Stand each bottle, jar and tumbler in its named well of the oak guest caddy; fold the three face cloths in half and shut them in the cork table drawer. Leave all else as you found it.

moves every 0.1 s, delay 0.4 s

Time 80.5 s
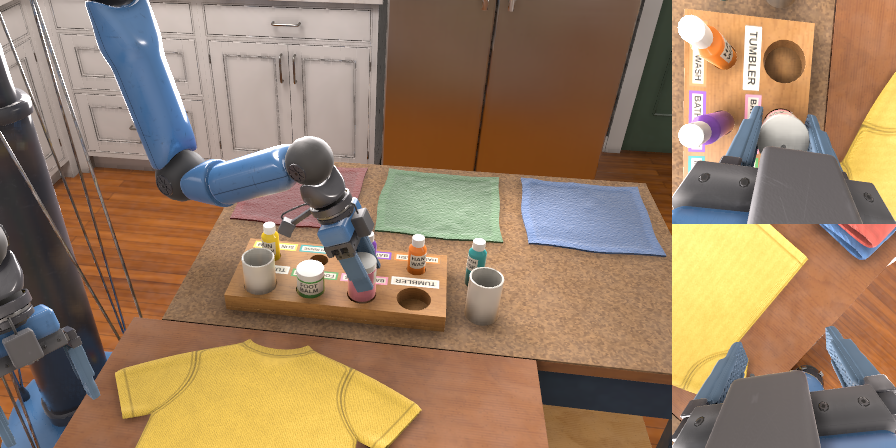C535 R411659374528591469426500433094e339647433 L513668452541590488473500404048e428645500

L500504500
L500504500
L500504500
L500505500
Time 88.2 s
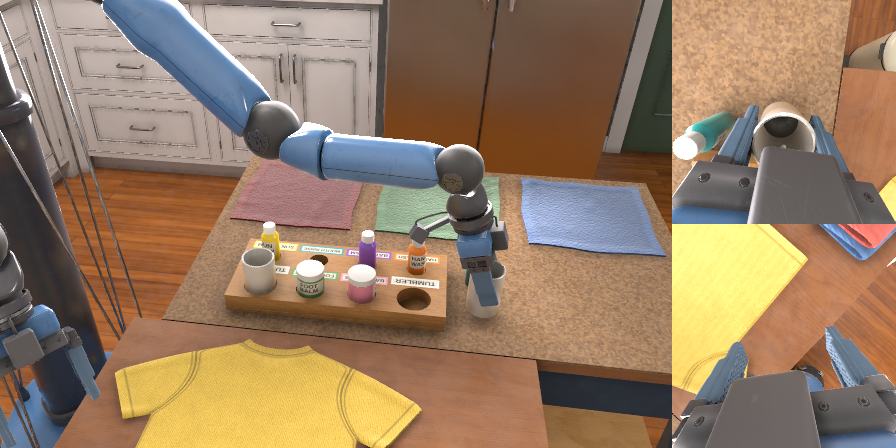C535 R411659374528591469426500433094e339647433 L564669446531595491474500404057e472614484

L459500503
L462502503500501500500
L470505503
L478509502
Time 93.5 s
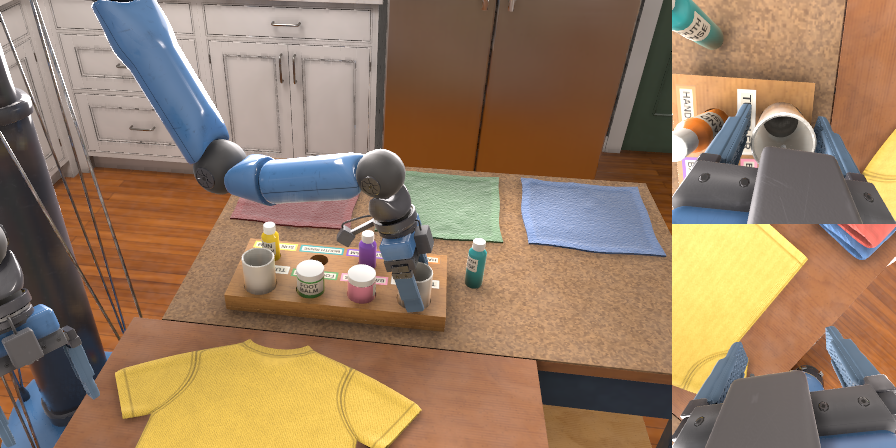C535 R411659374528591469426500433094e339647433 L535674448531595491473500404073e448635492

L514467510501501501500
L526478517501504502500
L535491523501505503497
L539498527501505503500
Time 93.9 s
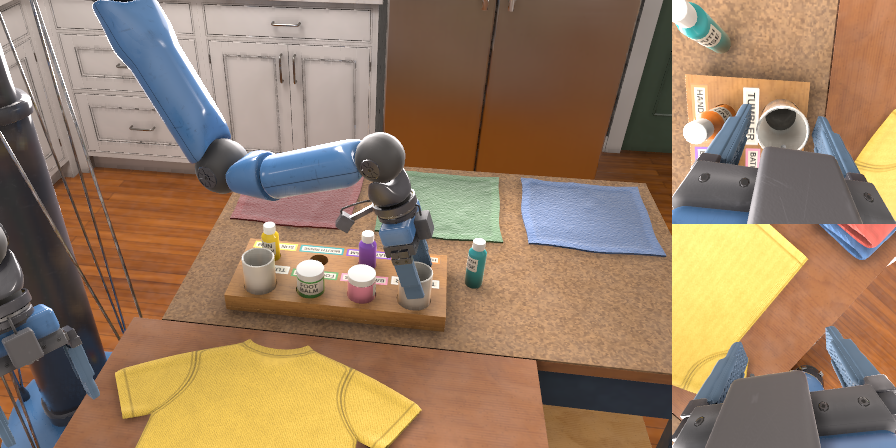C535 R411659374528591469426500433094e339647433 L534665449531595491472500404073e450635491

L539500527501505502497
L536506525501505502500
L532515522501504502497
L521526515500503501500
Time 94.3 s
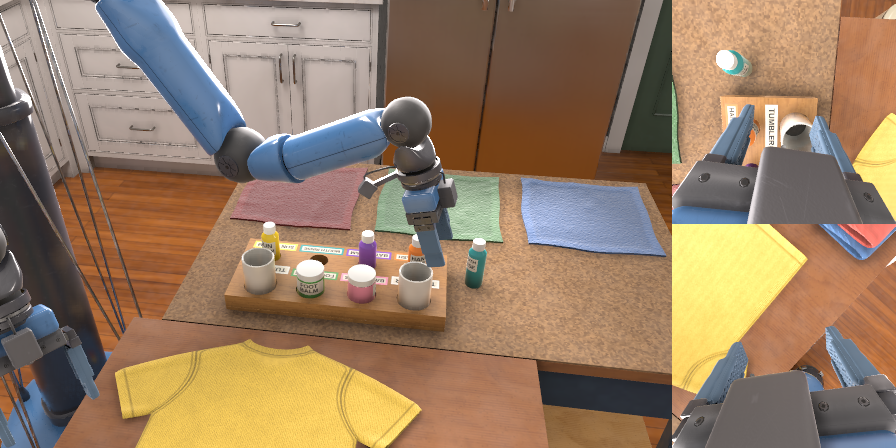C535 R411659374528591469426500433094e339647433 L543656454529595491469500405067e460628491

L510534507500501500497
L503534502
L500528500500500499497
L499520500
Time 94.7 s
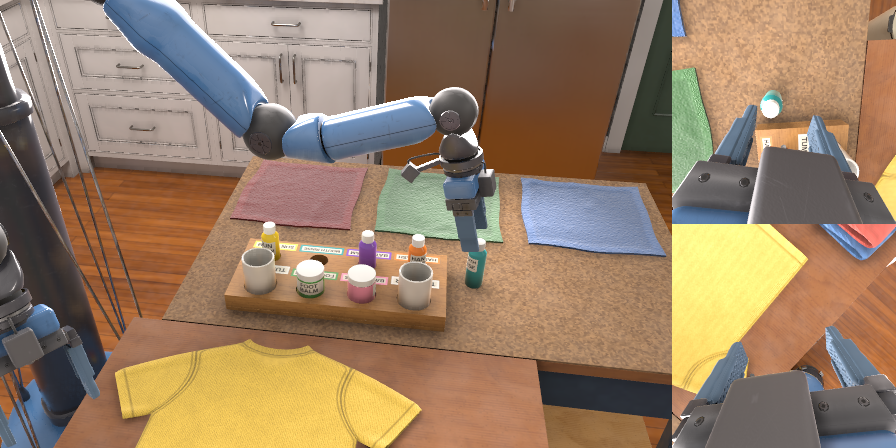C535 R411659374528591469426500433094e339647433 L559658465524597490462500408061e472619495

L499514500500500499496
L500507500
hold
hold
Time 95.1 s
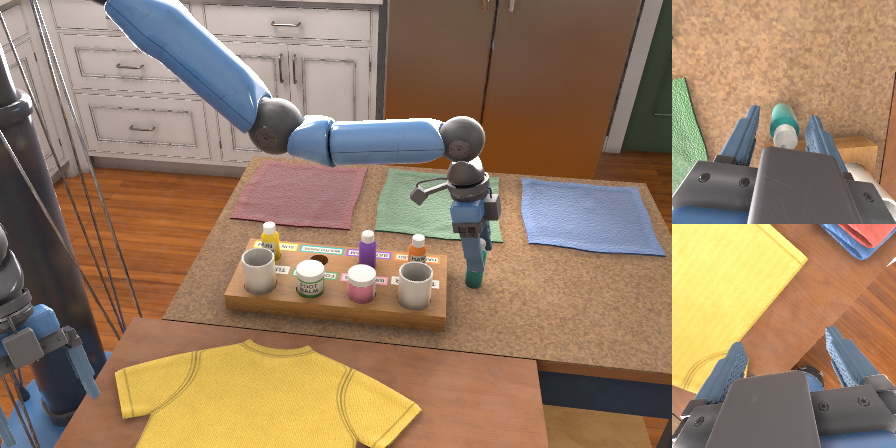C535 R411659374528591469426500433094e339647433 L564671468523597490460500408055e473618496

hold
hold
L500499500500500500497
hold
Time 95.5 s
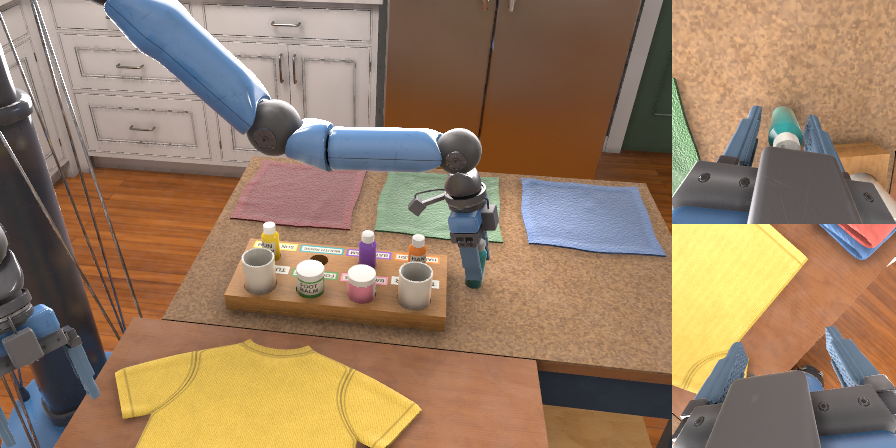C535 R411659374528591469426500433094e339647433 L564676468524597490460500408051e472619496

hold
L499500500500500500497
hold
L500500500500500500497
hold
L500499500500500500497
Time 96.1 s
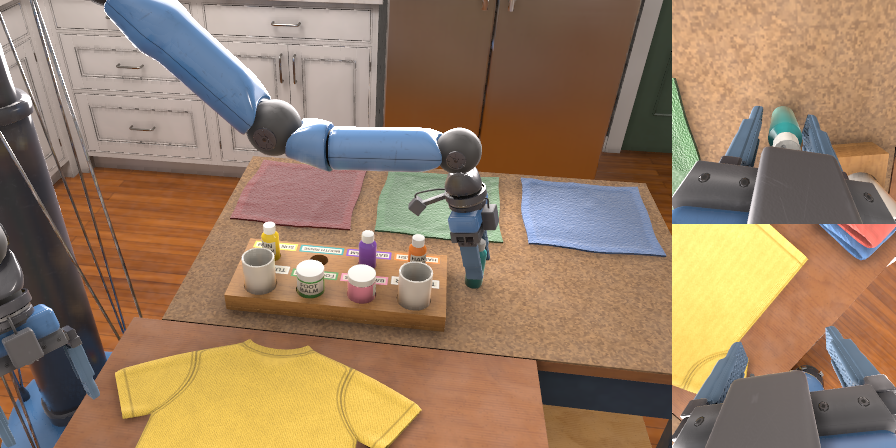C535 R411659374528591469426500433094e339647433 L564676468524597490460500408048e473619496

hold
L500500500500500500497
hold
L500499500500500500497
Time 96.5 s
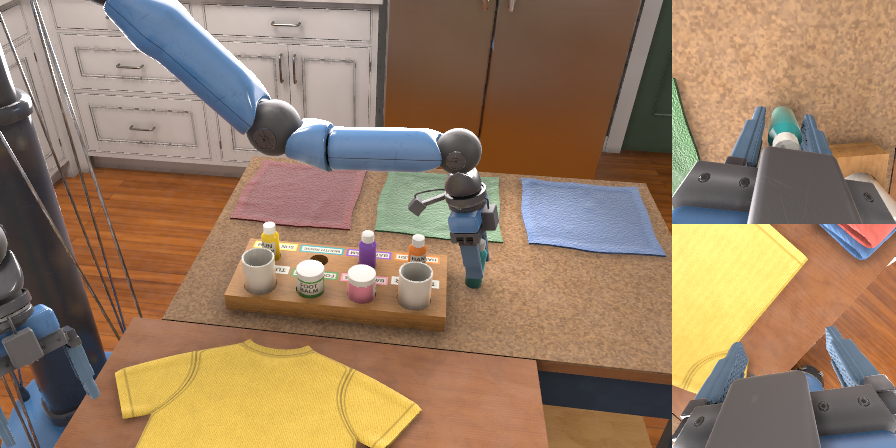C535 R411659374528591469426500433094e339647433 L564676468524597490460500408042e473619496

hold
L500500500500500500497
hold
L499500500500500500497
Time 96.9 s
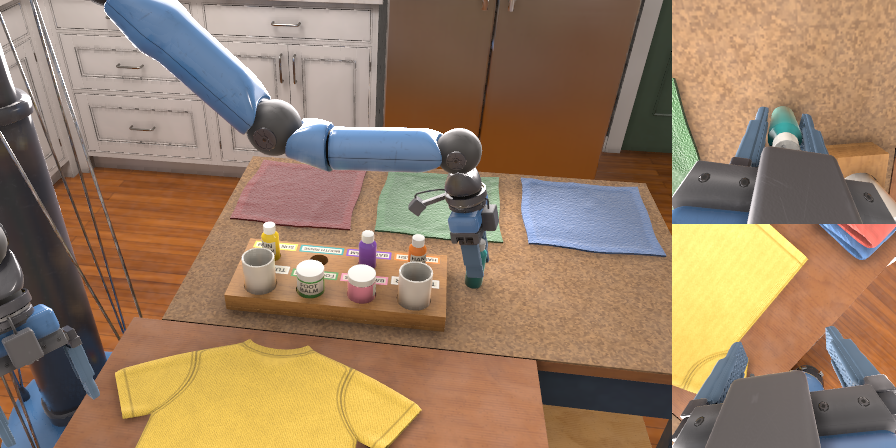C535 R411659374528591469426500433094e339647433 L564676468524597490460500408036e473619496

hold
L500500500500500500497
hold
hold
